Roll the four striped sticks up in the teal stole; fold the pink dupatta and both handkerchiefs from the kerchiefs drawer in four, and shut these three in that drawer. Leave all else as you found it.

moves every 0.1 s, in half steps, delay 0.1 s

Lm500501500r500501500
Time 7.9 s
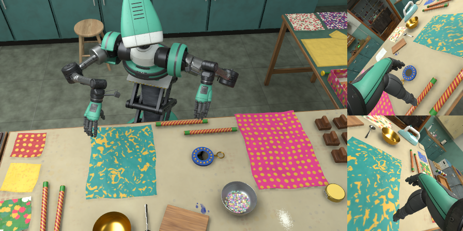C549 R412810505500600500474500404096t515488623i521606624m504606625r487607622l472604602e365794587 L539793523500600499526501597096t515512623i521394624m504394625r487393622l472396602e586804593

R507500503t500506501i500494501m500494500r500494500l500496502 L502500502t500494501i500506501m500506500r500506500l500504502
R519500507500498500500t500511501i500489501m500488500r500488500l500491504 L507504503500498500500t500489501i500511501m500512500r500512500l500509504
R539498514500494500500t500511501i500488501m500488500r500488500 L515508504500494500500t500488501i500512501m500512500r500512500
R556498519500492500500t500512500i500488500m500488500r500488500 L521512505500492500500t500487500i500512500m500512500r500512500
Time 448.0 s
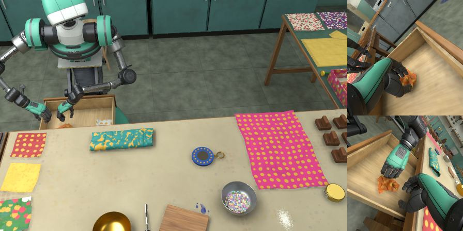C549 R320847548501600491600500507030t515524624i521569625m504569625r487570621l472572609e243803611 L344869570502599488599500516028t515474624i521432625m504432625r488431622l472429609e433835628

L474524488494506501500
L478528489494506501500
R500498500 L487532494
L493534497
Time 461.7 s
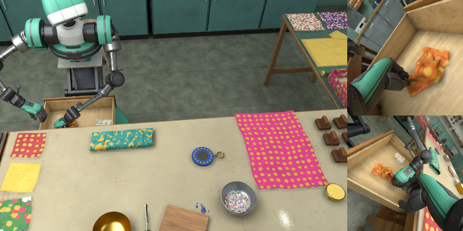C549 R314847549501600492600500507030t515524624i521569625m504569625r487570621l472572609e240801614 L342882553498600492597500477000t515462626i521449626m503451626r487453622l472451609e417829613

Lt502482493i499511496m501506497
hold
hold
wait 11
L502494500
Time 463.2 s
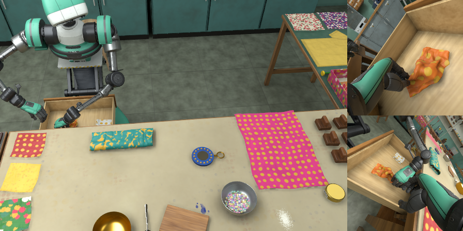C549 R314847549501600492600500507030t515524624i521569625m504569625r487570621l472572609e240801614 L342882553498600492597500477000t514462625i522451625m504452626r487453622l472451609e417829613

L504486501500498500500
L508476501500494500500
L512470502502492500500
L514466502502492500500
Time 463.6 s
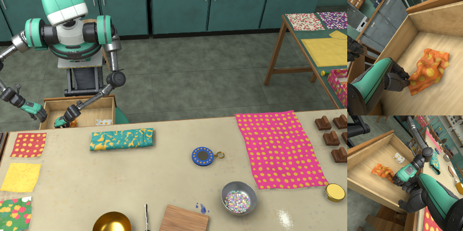C549 R314847549501600492600500507030t515524624i521569625m504569625r487570621l472572609e240801614 L343879553498600492598500479000t514462625i522451625m504452626r487453622l472451609e419828613

L518466501500490500500
L523468502500488500500
L525472504500488500500
L527474506502488500500
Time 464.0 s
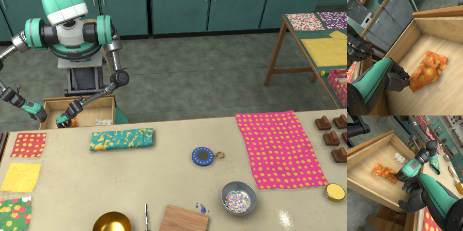C549 R314847549501600492600500507030t515524624i521569625m504569625r487570621l472572609e240801614 L347872554499600492599500487000t514462625i522451625m504452626r487453622l472451609e424828615

L529476505504488499500
L533480505504488499500
L533484505504488499500
L535488507504486499500
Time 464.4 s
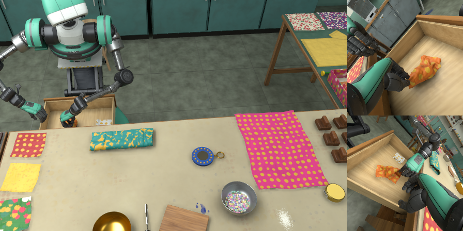C549 R314847549501600492600500507030t515524624i521569625m504569625r487570621l472572609e240801614 L354867555500600494600500496000t514462625i522451625m504452626r487453622l472451609e430828617

L537492506504484501500
L538498508504484501500
L538500508504484499500
L535500507504484499500
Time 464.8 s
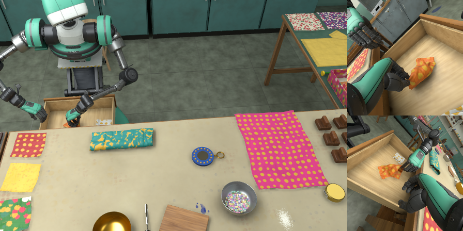C549 R314847549501600492600500507030t515524624i521569625m504569625r487570621l472572609e240801614 L362866557500600497600500508000t514462625i522451625m504452626r487453622l472451609e437828621

L533500507506484501500
L527500506506488501500
L517498505504492499500
L509500503
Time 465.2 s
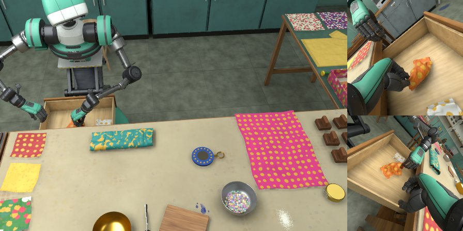C549 R314847549501600492600500507030t515524624i521569625m504569625r487570621l472572609e240801614 L368866558500600500598500518000t514462625i522451625m504452626r487453622l472451609e442829625

L502500502500498500500
hold
hold
L498490500
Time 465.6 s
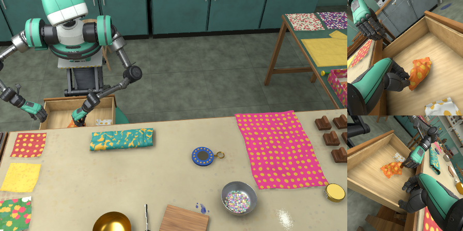C549 R314847549501600492600500507030t515524624i521569625m504569625r487570621l472572609e240801614 L369866558500600501598500520000t514462625i522451625m504452626r487453622l472451609e443829626

L494482501
L490470502
L488462502
L486454502
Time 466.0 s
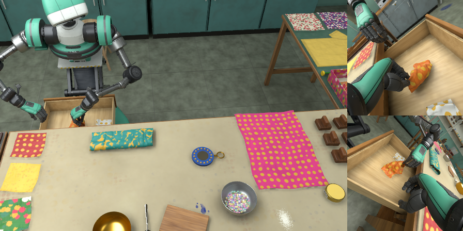C549 R314847549501600492600500507030t515524624i521569625m504569625r487570621l472572609e240801614 L368861558500600501598500520000t514462625i522451625m504452626r487453622l472451609e443828625

L485452504
L486452504
L488452504
L488452504
